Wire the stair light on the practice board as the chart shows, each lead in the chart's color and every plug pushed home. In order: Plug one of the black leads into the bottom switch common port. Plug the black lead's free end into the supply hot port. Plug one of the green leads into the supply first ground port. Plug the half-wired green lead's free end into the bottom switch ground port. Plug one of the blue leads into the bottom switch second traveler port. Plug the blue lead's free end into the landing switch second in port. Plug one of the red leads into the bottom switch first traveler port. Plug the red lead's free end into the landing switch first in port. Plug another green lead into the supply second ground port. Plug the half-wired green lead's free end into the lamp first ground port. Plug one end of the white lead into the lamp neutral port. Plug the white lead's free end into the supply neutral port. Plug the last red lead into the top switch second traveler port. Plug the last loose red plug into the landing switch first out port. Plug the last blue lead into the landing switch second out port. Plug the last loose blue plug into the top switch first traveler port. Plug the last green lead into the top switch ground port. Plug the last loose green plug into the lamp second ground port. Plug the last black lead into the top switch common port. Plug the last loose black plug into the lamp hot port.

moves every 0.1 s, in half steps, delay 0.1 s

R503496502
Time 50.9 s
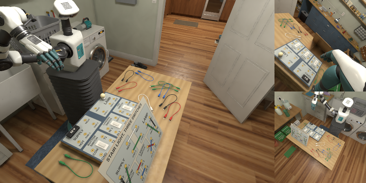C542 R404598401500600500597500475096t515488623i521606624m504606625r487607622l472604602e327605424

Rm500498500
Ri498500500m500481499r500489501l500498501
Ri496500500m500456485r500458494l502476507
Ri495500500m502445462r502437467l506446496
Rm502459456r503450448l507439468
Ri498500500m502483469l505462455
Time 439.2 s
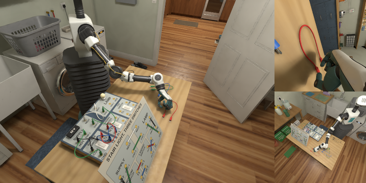C542 R554702425473576441591500458009t517530607i518565608m506543574r490540566l479539559e467665484

hold
R497494501
hold
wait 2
R496494478
R494494455
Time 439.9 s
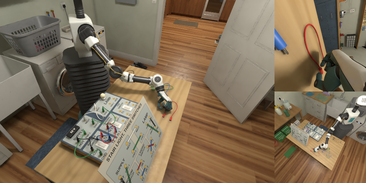C542 R554705425473576442591500458009t517530607i518565608m506543574r490540566l479539559e467665485

R494498455
R496506471501500498500
R497514486
R497516498
R495510504
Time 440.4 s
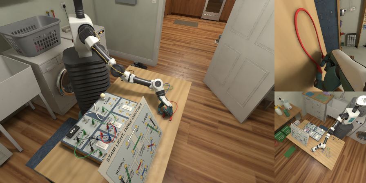C542 R553708416473577442590500457009t517530607i518565608m506543574r490540566l479539559e471661484

R495500504
hold
Rt501499500i500499500
Rt501505500i501495500
hold
Ri501495500
Ri500495500
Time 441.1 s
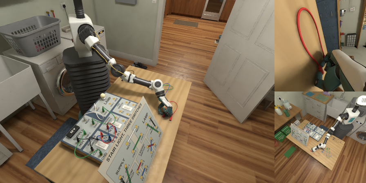C542 R553708416473577442591500458005t517533606i518562608m506543574r490540566l479539559e471661485

Ri500495500
Rt500497500i500499500
Rt501504497i501494497m500500499r500500498l500500499
Rt502512493i503488493m500500497r500500497l500500497
Rt502517490i503484490l501500497
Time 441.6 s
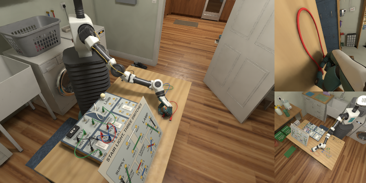C542 R553708416473577442591499457002t517534606i518559607m506543574r490540566l479539559e471661485

Rt502516491m500500497r500500497
Rt502517490i501483489m500500497r500500497l501501497
Rm500500497r500500497
Rm500500497r500500497l500500498
Rm500500497r500500497l500500498
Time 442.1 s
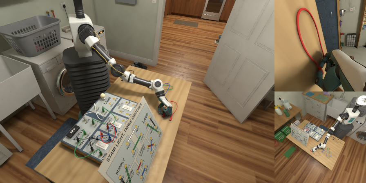C542 R553708416473577442591499457001t517535606i519559607m506543569r490540561l479540555e471661485

R496498502
R496494502m500500497r500501498l500501498
R496486502
R496476502t502516491i502484490m500501498r499501498l500501499
R495464504t502511494i502488493m500501498l500501499
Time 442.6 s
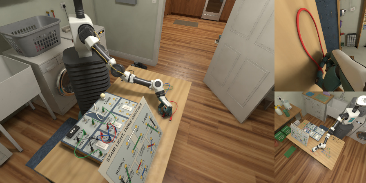C542 R553708416473577442591500458001t518535606i519559608m506544564r491541558l479540552e471661484

R495454504503500499500t501507497i500491496r499501498
R495444504507500497500m500501499l500501499
R498434503508500496500r500502499
R499424504512502493500t502508496
R498412506515502493500
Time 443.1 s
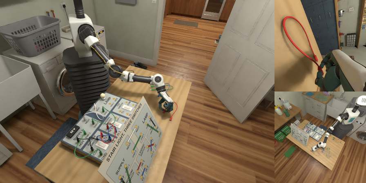C542 R553696416474579445591500458002t518535606i518558608m506545562r490542556l478542550e468659479

R498400506517500492500t501509495i502491495
R500396507520500492500t501511494i502489494
R500390507522500489500t501509495i502491495
R500388510525500488500t500508495i501492495
R499386509528500488500t500509495i502491495
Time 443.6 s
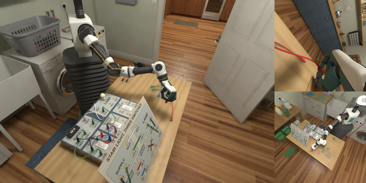C542 R555671418481589459590500457002t519534607i518558608m506545562r490543555l478542550e468649470

R500384510529500486500t500508495i502492495
R500384510529500486500t500508496
R500386510528502488500
R501392516527504489500
R503398524525508488500
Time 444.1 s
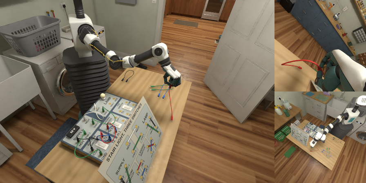C542 R556642421492598484590500457002t518534606i519558608m506545562r490543555l478542550e475633470

R505404532522514489500
R506410541520522492500
R509420550516526491500
R514430558513532492500t501509496i501491495
R516446565508538491500t501508496i501492495
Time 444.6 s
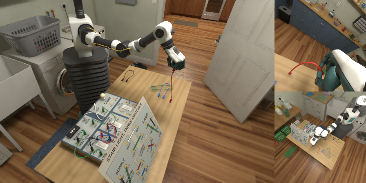C542 R559618431500600504583502444002t518534606i519558608m506545562r490543555l478542550e486614481

R521456575505542489500
R523470586501546488500t501509496i502491495
R526480593499548487500t501511494i502490493
R527490591497546486500t501513493i502488492
R526496583496544485500t501515492i502486491
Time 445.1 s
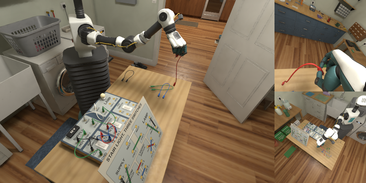C542 R566608451513599506554498416002t518534606i519558608m506545562r490543555l478542550e493614497

R522500573495538487500t502517491i503485490
R519502564495532487500t502518489i503483489
R518504556495526487500
R513506548493520488500t501514491i503487491
R508504537497514491500t500510494i501491494m500500499
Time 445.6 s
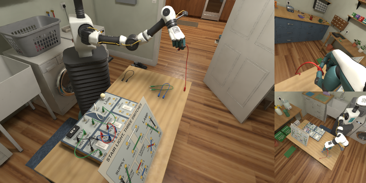C542 R573609470527596495523489403002t519534607i519558608m506545562r490543555l478542550e496619513

R504502527497508493500t500508495i501492495
R500500514498504496500
Rm500500501
hold
hold
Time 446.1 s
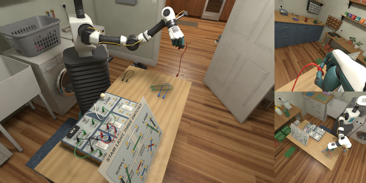C542 R575610475531595490515485402002t519534606i518557607m506545562r490543555l478542550e497621517

B500500499
B502504492
B506510479
R497494505 B510516464
B513521452
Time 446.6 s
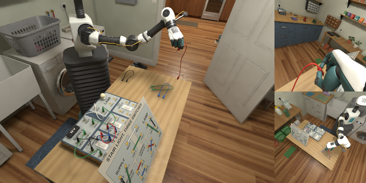C542 R572610471531595490512486402002t519534606i518557607m506545563r490543555l478542550e496621517

B517526442
B519530434
B520532428
B521532428
B521531430
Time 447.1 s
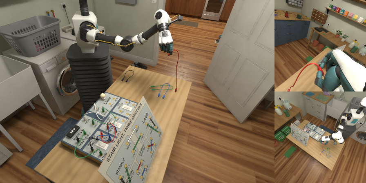C542 R552610452528595483490485402002t519534606i518557607m506545563r490543555l478542550e487621512

B518528436
B515524445
B512519457
B508513470
B504507484
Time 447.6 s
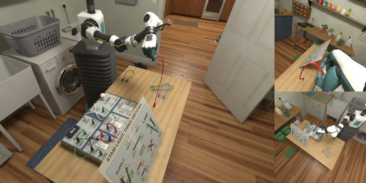C542 R528610436523595477468485406002t519534606i518557607m506545563r490543555l478542550e478621509

hold
hold
hold
hold
hold
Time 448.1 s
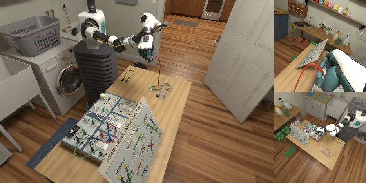C542 R524610433523595477466486407002t519534606i518557607m506545563r490543555l478542550e477621508

hold
hold
hold
hold
R498496503t499508496
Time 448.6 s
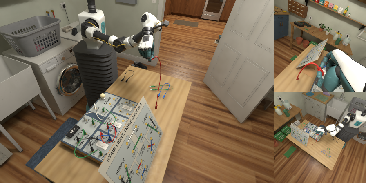C542 R525610434523595477466485407002t519534606i518557607m506545563r490543555l478542550e477621509

hold
R501496506499502497500
R504498505497504493500
R509500504495506489500
R515500503494510484500
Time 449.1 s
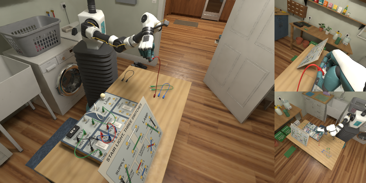C542 R526610434524594476464486408002t517534606i518558608m506545563r490543555l478542550e477621509

R518502505493512478500
R522504507494514474500
R523508506492516473500
R523514506490516472500
R523522506491516470500
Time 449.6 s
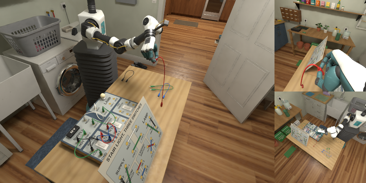C542 R532612434539586467451489414002t517534606i518558608m506545563r490543555l478542550e478626511

R521526505493514471500
R515532503494514474500
R509534501495512479500
R497536498496508485500
R485534494496504488500
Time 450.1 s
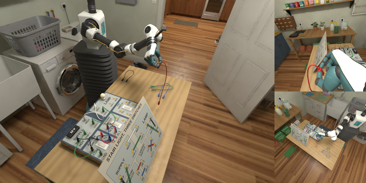C542 R538620434553572456438498422002t517534606i518558608m506545563r490543555l478542550e476636512

R469536489
R457536485499502497500
R448536481
R443536478
R438536474
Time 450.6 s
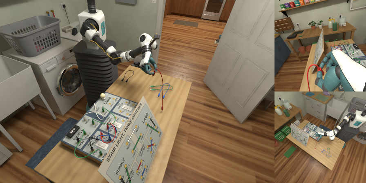C542 R530631430556568453436500423002t517534606i518558608m506545563r490543555l478542550e467649507

R430536471
R427538472
R425542471
R429548473
R432556473
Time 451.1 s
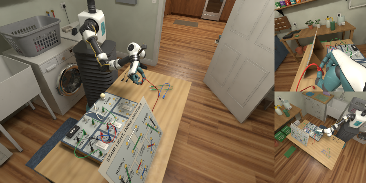C542 R512642421556568453436500423002t517534606i518558608m506545563r490543555l478542550e445659495

R441562477
R449568479
R456570482
R464570485
R474568489
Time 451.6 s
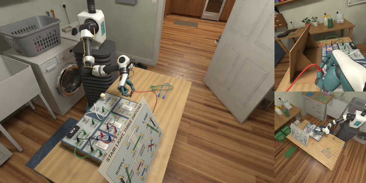C542 R497661414556568453436500423002t517534606i518558608m506545563r490543555l478542550e417659485

R480564491
R486554493
R492548494
R495538497
R498532499
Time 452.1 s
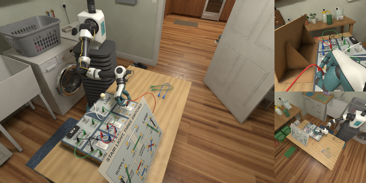C542 R492678411556568453436500423002t517534606i518558608m506545563r490543555l478542550e409661485

R500522500
R503512499
R502504501
hold
hold
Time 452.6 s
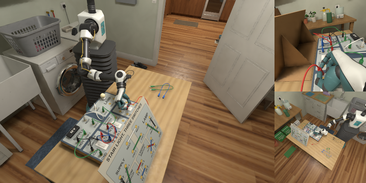C542 R492684410556568453436500423002t517534606i518558608m506545563r490543555l478542550e410665488

hold
hold
R502496501
hold
hold
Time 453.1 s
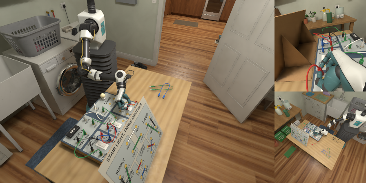C542 R492684410556568453436500423002t517534606i518558608m506545563r490543555l478542550e410665488

hold
R503514499
R505534496501500498500
R507534497
R503522499
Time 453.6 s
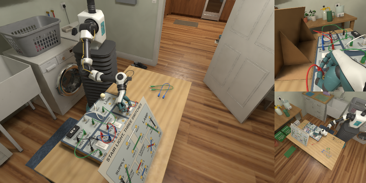C542 R493689409557568454436501423002t517534606i518558608m506545563r490543555l478542550e412667490

R499510502
hold
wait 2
R501496503
Rt501507497i502493496
R501500503
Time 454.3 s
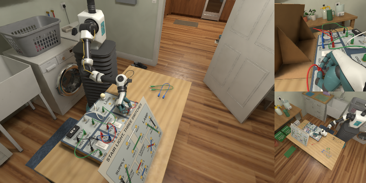C542 R493691409557568454436501423002t517534606i518558608m506545563r490543555l478542550e413669491

R501502503i501494496
R499502502t500506497
R498500503t501506497
R498500503
Ri501494497
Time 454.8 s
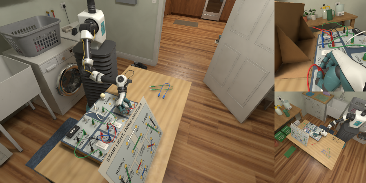C542 R493692409557568454436501423002t517534606i518558608m506545563r490543555l478542550e413669492

hold
hold
R497496505503500502500
R495496507505500503500
R494498508504500505500
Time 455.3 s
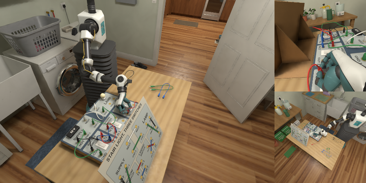C542 R493692410556569455436501423002t518534606i518558608m506545563r490543555l478542550e413669491

R494500508504500505500
Ri501493496
Rt501507497i502492495
Rt500506497i501493496
Rt500507497i501492496
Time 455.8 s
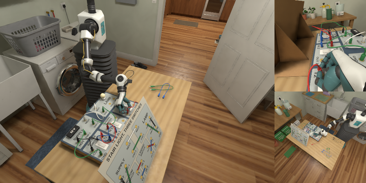C542 R492693411554572456436501423002t518534606i519558607m506545563r490543555l478542550e413668491

R499498502i501493496
R498504503t501511495i502489494r500500501l500500501
R498508503t501514493i503487492
R498512503t501516492i503485491
R501516503t502517490i504483489
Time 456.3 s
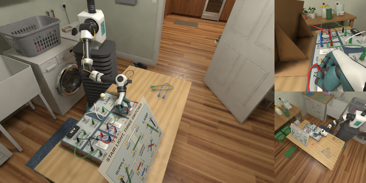C542 R492694411554571456436501423002t518534606i518558607m506545563r490543556l478542551e412669491

R501516503t502519489i504482488r500500499
R501520503
R501522503
R502524501
R502522501
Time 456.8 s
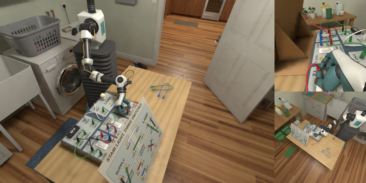C542 R492696411555571456436501423002t519534606i519557606m506545563r490543556l478542551e413670492

hold
hold
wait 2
R504504501t500511495i502491496
R504496501t499500500i500499500
Rt500498500i499502500
